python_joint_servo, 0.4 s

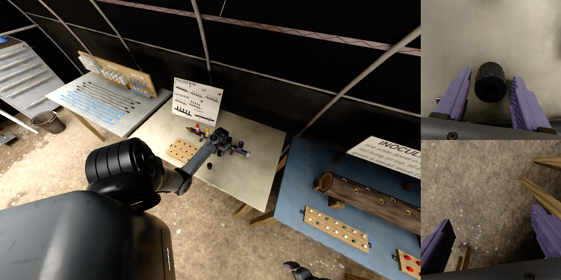R joints 7 -2 -10 92 -2 -99 12, 469 -163 925, 0 0 -100, 0 100 0, 94. L joints 8 7 40 77 -6 -88 -3, 386 531 854, 0 0 -100, -51 86 0, 48. Torso joints 597. Base. Head 73 55. Camera 181 69 1719, 16 55 -82, 96 -29 0
right.servo_j([0.127, -0.028, -0.181, 1.600, -0.030, -1.731, 0.212])
right.gripper.move(0.094)
left.servo_j([0.132, 0.117, 0.696, 1.347, -0.110, -1.527, -0.060])
left.gripper.move(0.048)
torso.move(0.597)
base.move(0.000, 0.000, 0.000)
head.move(1.282, 0.958)

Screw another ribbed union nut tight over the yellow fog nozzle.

left.servo_j([0.128, 0.118, 0.688, 1.341, -0.106, -1.513, -0.055])
left.gripper.move(0.043)
